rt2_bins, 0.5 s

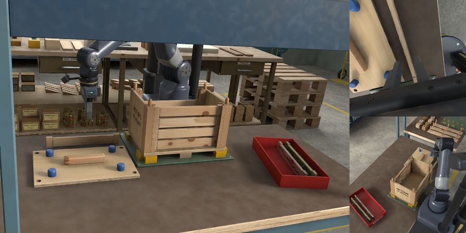R 283 -438 120, 0 1 -100, -100 -1 0, 28. Base. Camera 1649 -642 635, -87 36 -34, 35 93 10

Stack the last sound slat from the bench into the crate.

0 134 117 57 128 128 128 190 128 128 128
